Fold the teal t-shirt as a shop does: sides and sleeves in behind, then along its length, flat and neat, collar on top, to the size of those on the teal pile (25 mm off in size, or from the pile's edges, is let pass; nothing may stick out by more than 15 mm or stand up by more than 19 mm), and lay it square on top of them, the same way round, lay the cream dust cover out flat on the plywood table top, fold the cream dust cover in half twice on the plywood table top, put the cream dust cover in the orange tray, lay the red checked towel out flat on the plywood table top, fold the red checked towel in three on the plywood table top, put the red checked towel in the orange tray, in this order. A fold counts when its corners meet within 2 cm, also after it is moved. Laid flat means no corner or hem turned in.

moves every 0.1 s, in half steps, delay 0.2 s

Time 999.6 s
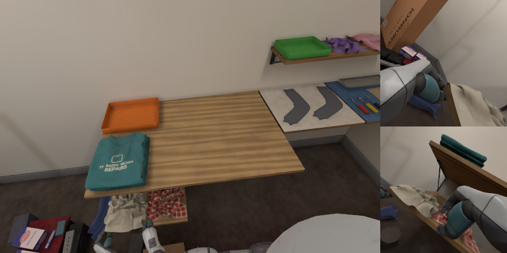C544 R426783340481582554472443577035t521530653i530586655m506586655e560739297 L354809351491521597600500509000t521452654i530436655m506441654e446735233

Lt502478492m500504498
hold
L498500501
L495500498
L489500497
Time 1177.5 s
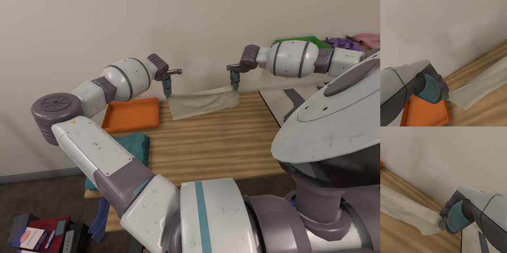C544 R550660488500600500490500599000t521545653i530562655m506558652e650590395 L457657477500600501510501401000t522451654i531435656m507441653e401587350

R507506434e533488481 L508500436e472496463
R506502433 L508498436e472502458
R506506433 L505500435e476500461
R504506434 L505502435
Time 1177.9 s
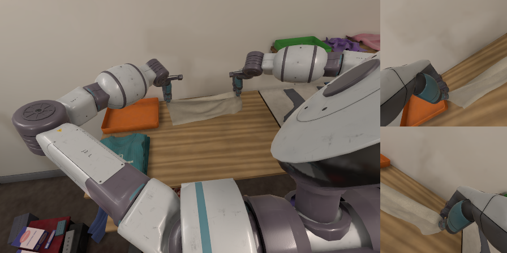C544 R552661475500600501490499599000t521545653i530562655m506558652e657589391 L459657464500600501510501401000t522451654i531435656m507441653e395587341

R505504435 L506498437
R507510434 L508504436
R507504434 L509498438
R507502434 L508498436
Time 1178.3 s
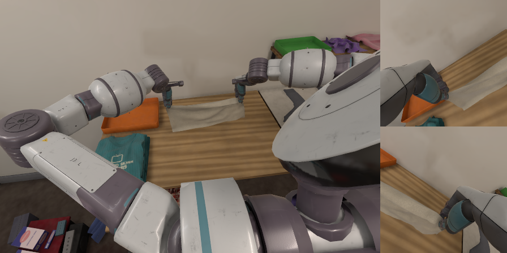C544 R553662461501600500490500599000t521545653i530562655m506558652e663589388 L460657451500600500510500401000t522451654i531435656m507441653e390588333

R506504433e526498485 L505498435e480500461
R507506434e520492487 L507500434e480498461
R507506434 L508500436
R506500437 L507496439
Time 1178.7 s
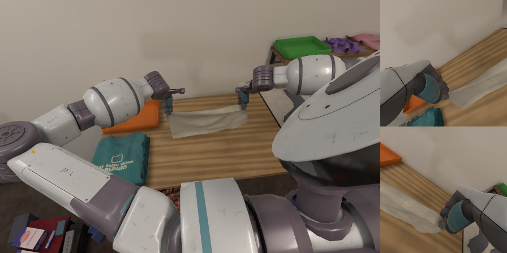C544 R554663448500600500490500599000t521545653i530562655m506558652e668589385 L461657438500600501510501401000t522451654i531435656m507441653e386589324

R505508440 L504504442
R504506450498500501500 L504500450
R504502461e509496492 L504498463
R502504471 L504500475
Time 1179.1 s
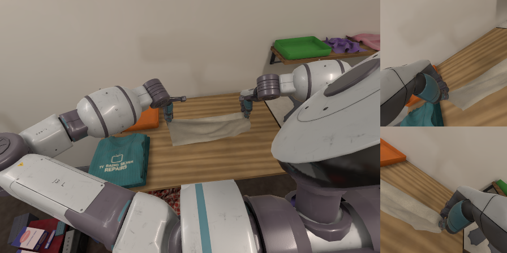C544 R556664435500600500490500599000t521545653i530562655m506559652e671590382 L462656425500600501510501401000t522451654i531435656m507441653e382590316

R501500486 L502500487
hold
hold
hold
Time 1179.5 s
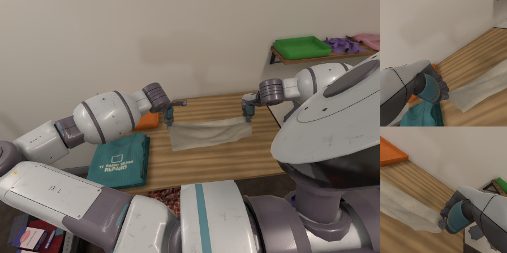C544 R556664430500600500490500599000t521545653i530562655m506559652e672589381 L463656421500600500510500401000t522451654i531435656m507441653e382591314

hold
hold
hold
hold
